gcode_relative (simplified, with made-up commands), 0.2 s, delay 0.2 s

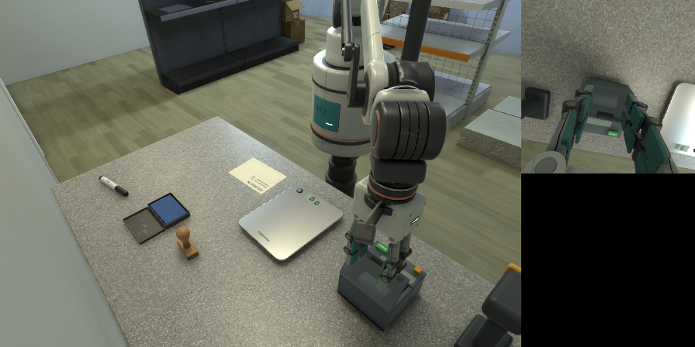R 665 571 149, 3 0 -100, 0 -100 0, 50. Camera 1007 738 625, -47 -63 -62, -77 63 -7

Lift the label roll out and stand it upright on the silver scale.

G91 G1 X-25.9 Y-0.2 Z2.8 A-0.3 B0.1 C0.0 S61.9
